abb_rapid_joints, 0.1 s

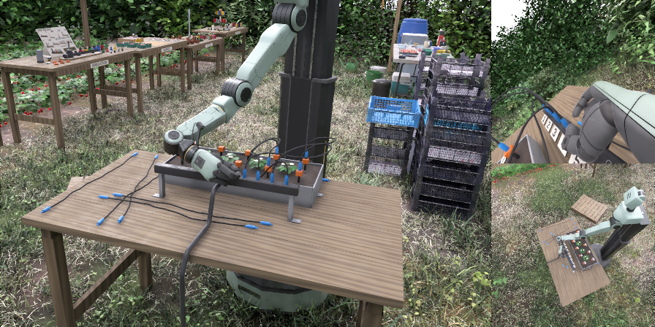R joints 6 43 31 66 -98 -37, 613 166 911, -68 59 -43, 65 76 -1, 8, tips 24 36 128, 24 75 131, 8 53 83, -13 49 73. Torso joints 685. Base. Camera 1693 988 1507, -75 -55 -38, -60 80 3
MoveAbsJ [6.2,42.5,31.3,65.6,-98.3,-36.5], vmax, fine, tool0;
g_MoveTo 8.5;
Set_thumb [23.6,36.2,128.2];
Set_index [24.1,74.7,130.5];
Set_middle [8.4,53.0,83.0];
Set_ring [-13.4,49.5,73.5];
Set_torso [684.6];
Set_base [0.0,0.0,0.0];

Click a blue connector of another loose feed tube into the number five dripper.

MoveAbsJ [6.7,44.4,28.6,65.2,-98.2,-37.6], vmax, fine, tool0;
g_MoveTo 11.6;
Set_thumb [22.8,34.7,128.1];
Set_index [23.8,76.4,130.4];
Set_middle [7.9,52.9,88.6];
Set_ring [-13.4,48.3,78.4];
